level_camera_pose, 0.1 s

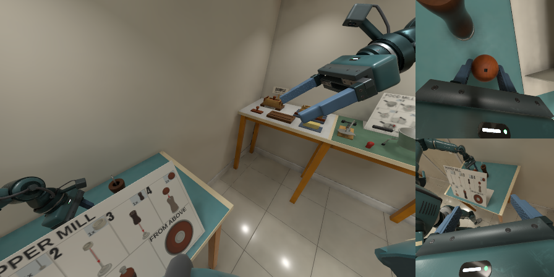R 183 105 280, -79 61 9, 17 7 98, 110. L -413 512 251, 35 93 12, 34 0 -94, 53. Base. Camera 581, 0 56 83, 100 0 0
R546526320421561509517507598110 L397628313535593512534500406053 B500500500

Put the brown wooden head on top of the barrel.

L397617318534593516542500409044
